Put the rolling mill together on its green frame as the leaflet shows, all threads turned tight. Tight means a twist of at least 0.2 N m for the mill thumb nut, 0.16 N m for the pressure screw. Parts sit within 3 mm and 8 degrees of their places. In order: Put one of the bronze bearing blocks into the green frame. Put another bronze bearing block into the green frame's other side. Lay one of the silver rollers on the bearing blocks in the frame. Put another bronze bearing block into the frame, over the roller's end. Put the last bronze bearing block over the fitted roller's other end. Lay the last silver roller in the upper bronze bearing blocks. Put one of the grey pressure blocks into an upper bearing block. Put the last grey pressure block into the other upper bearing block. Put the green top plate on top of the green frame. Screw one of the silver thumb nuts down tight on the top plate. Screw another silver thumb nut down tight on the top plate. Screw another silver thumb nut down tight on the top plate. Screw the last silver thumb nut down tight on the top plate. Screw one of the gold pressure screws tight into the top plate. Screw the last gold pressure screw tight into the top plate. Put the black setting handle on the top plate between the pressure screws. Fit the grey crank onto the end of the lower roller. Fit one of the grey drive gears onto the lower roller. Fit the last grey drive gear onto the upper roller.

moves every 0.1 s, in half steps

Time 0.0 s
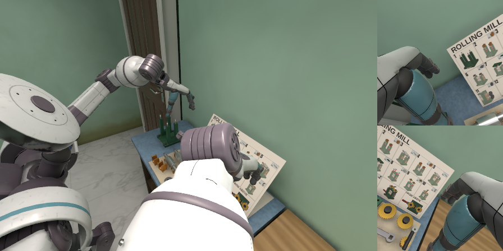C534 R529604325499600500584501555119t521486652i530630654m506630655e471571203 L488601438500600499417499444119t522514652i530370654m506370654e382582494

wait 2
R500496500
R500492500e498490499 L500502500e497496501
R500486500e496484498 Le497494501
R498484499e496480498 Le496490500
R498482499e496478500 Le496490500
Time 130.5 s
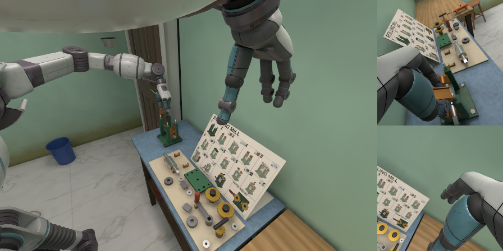C534 R529539325499600500584501555119t521486652i530630654m506630655e458487206 L458629489490599490438502578012t524465653i524422655m509444579e346551493

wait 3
L501500498
hold
L499500497
L498500499t502473492
L497500501
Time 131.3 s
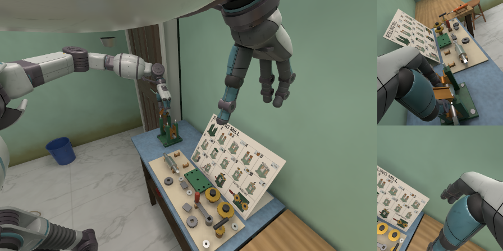C534 R529539325499600500584501555119t521486652i530630654m506630655e458487206 L458629488490599490438502578011t524465653i524422655m509444579e346551493

hold
hold
L499502502
L501502503
L502500501
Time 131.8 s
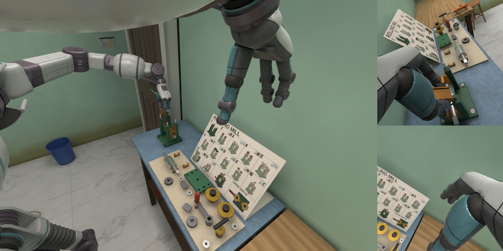C534 R529539325499600500584501555119t521486652i530630654m506630655e458487206 L458629489490599490438502578011t523464653i524422655m509444579e346551493

hold
hold
L500500500
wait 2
L500502500
L500506500
L500510500
L500498500
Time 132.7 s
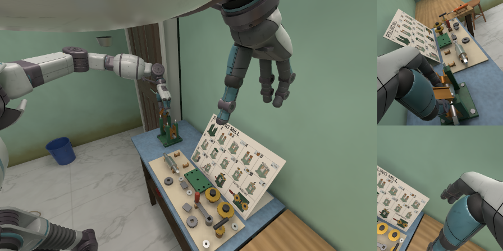C534 R529538325500600500584501555119t521486652i530630654m506630655e458487206 L458629489490599490438502578011t523465653i524422655m509444579e346551493

hold
hold
hold
hold
Lt502473491
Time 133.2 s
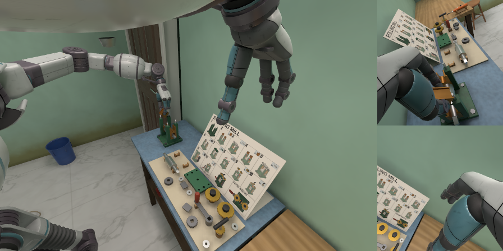C534 R529538325499600500584501555119t521486652i530630654m506630655e458487206 L458629489490599490438502578011t523465653i524422655m509444579e346551493

hold
L501496498
R500500500 L501490498
L500488500
hold
L500498500
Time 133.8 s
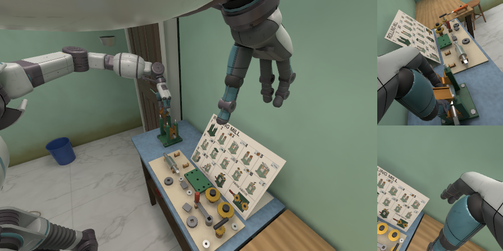C534 R529538325499600500584501555119t521486652i530630654m506630655e458487206 L458627489490599490438502578011t523465653i524422655m509444579e346551493

hold
hold
hold
L500500500501500503500
L504500500502498510500
L509500500504496520500
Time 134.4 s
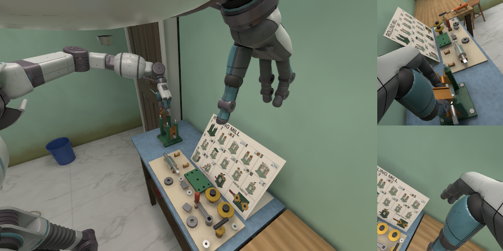C534 R529538325500600499584501555119t521486652i530630654m506630655e458487206 L458628489486599490437499578011t523465653i524422655m509444579e347550493

L513500501506494527500
L514502502507494529500
L511502500506494527500
L508504501504496520500
L497498501499502493500
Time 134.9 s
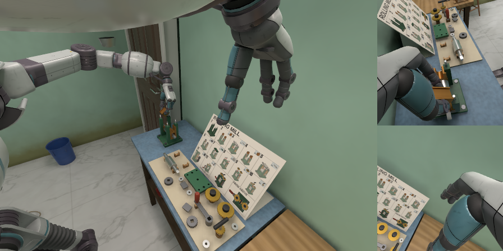C534 R529538325500600500584501555119t521486652i530630654m506630655e458487206 L460628489467594493436483575011t523465653i525422655m509444579e359548491

L495498502
hold
hold
hold
hold
